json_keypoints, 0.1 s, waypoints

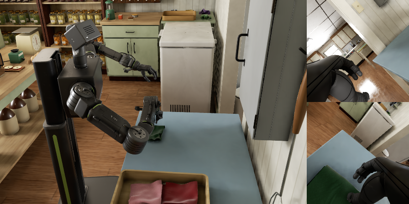R 402 15 790, -1 -4 -100, 30 95 -4, 29, tips 12 19 104, 20 60 105, 5 60 105, -8 34 55, -18 33 50. L 406 320 926, 47 -17 -87, -82 28 -50, 34, tips 12 -16 104, 20 -62 106, 5 -63 105, -8 -34 55, -18 -33 50. Base. Camera 357 -1388 1675, 3 88 -47, 100 -5 -3
{"right": {"points": [402.9, 20.6, 910.3, 394.2, -7.9, 791.5, 408.9, 38.8, 789.4], "thumb": [12.1, 18.7, 104.3], "index": [20.1, 60.3, 105.2], "middle": [5.0, 60.4, 105.2], "ring": [-8.3, 33.9, 55.3], "little": [-17.8, 32.7, 49.7]}, "left": {"points": [349.8, 339.4, 1030.3, 384.2, 327.1, 912.9, 428.7, 312.0, 940.0], "thumb": [12.1, -15.9, 104.5], "index": [19.8, -62.5, 105.5], "middle": [5.5, -62.9, 105.5], "ring": [-8.3, -34.1, 54.9], "little": [-18.3, -32.7, 49.7]}, "base": [0.0, 0.0, 0.000]}

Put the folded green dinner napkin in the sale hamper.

{"right": {"points": [400.6, 21.0, 900.2, 392.1, -7.3, 781.3, 407.0, 39.5, 779.2], "thumb": [12.2, 18.6, 104.4], "index": [20.0, 59.9, 105.2], "middle": [4.9, 59.5, 105.1], "ring": [-8.4, 34.3, 55.3], "little": [-17.6, 32.6, 49.3]}, "left": {"points": [349.3, 338.4, 1030.8, 383.7, 326.1, 913.3, 428.3, 310.8, 940.6], "thumb": [12.2, -15.6, 104.5], "index": [19.8, -63.0, 105.5], "middle": [5.5, -62.9, 105.4], "ring": [-8.3, -34.2, 54.7], "little": [-17.4, -32.2, 49.9]}}
